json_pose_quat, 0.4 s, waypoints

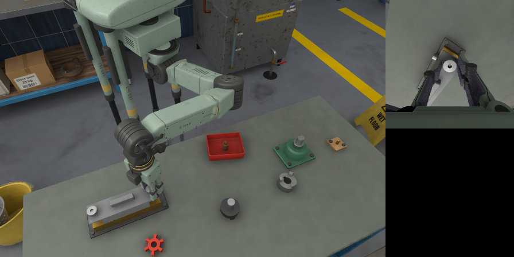R 590 -363 958, 0 0 -100, 98 19 0, 36. Base. Camera 958 -509 1670, -48 43 -77, 68 73 -2
{"arm": {"position": [0.590, -0.363, 0.958], "rotation": [0.000, 0.636, 0.772, 0.000], "gripper": 0.036}, "base": [0.000, 0.000, 0.000]}

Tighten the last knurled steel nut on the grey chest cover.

{"arm": {"rotation": [0.000, 0.375, 0.927, 0.001]}, "base": [0.000, -0.001, 0.000]}
